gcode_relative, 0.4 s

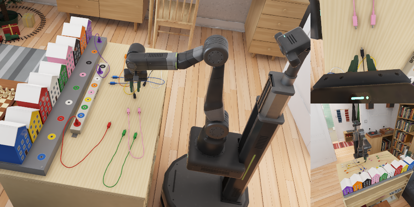R 498 -71 920, 0 0 -100, 96 29 0, 24. Base. Camera 299 1066 1962, 6 -71 -70, -99 -15 7

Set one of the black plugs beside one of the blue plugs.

G91 G1 X0.9 Y-1.2 Z-19.6
